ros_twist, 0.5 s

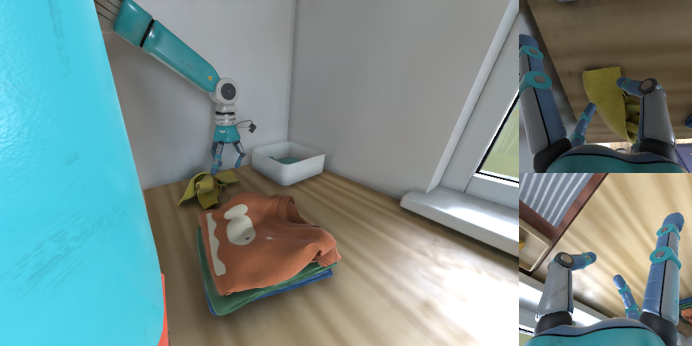R 361 -257 147, 0 1 -100, 3 100 1, 39, tips 0 -26 123, 90 0 114, 0 26 123, -96 0 108. L 368 590 63, -1 0 -100, 61 -79 -1, 46, tips 0 30 123, 96 0 109, 0 -30 123, -93 0 112. Base. Head 55 25. Camera 130 75 288, 52 74 -42, 82 -57 0

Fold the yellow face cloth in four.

right_twist: {linear: {x: 0.000, y: 0.000, z: 0.000}, angular: {x: 0.00, y: 0.00, z: 0.00}}
right_gripper: {position: 0.039}
right_thumb: {thumb_x: 0.000, thumb_y: 0.000, thumb_z: 0.000}
right_index: {index_x: 0.000, index_y: 0.000, index_z: 0.000}
right_middle: {middle_x: 0.000, middle_y: 0.000, middle_z: 0.000}
right_ring: {ring_x: 0.000, ring_y: 0.000, ring_z: 0.000}
left_twist: {linear: {x: 0.001, y: 0.005, z: -0.008}, angular: {x: 0.01, y: 0.00, z: 0.17}}
left_gripper: {position: 0.047}
left_thumb: {thumb_x: 0.000, thumb_y: 0.000, thumb_z: 0.000}
left_index: {index_x: 0.000, index_y: 0.000, index_z: 0.000}
left_middle: {middle_x: 0.000, middle_y: 0.000, middle_z: 0.000}
left_ring: {ring_x: 0.000, ring_y: 0.000, ring_z: 0.000}
cmd_vel: {linear: {x: 0.000, y: 0.000}, angular: {z: 0.000}}
head: {pan: 0.00, tilt: 0.00}
